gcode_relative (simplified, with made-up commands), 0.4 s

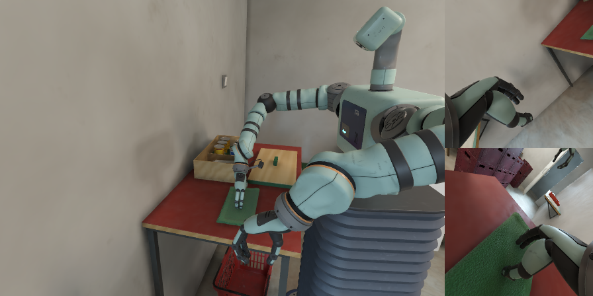R 440 -17 23, 1 0 -100, 15 99 0, 50, tips 13 8 104, 17 70 105, 3 71 105. L 406 470 210, 0 0 -100, -98 20 0, 30, tips 13 -18 105, 18 -60 105, 3 -60 105. Base. Camera 441 850 564, 8 -94 -34, -100 -8 0

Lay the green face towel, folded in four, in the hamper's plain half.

T1 G91 G1 X0.5 Y0.1 Z-3.2 A0.0 B0.0 C0.0 S50.4
T2 G91 G1 X0.0 Y0.0 Z0.0 A0.0 B0.0 C0.0 S30.1
